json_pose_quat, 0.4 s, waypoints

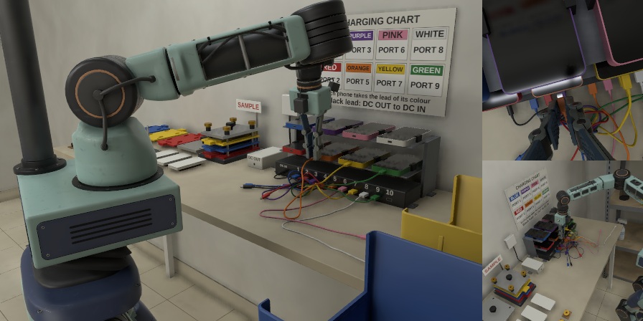R 604 183 106, 15 7 -99, 24 -97 -3, 11. Base. Camera -117 -689 417, 47 84 -28, 87 -50 -3
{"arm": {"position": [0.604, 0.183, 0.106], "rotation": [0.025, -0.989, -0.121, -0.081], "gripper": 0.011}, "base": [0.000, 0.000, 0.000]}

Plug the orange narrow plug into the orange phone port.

{"arm": {"position": [0.615, 0.186, 0.106], "rotation": [0.028, -0.989, -0.121, -0.084], "gripper": 0.000}}
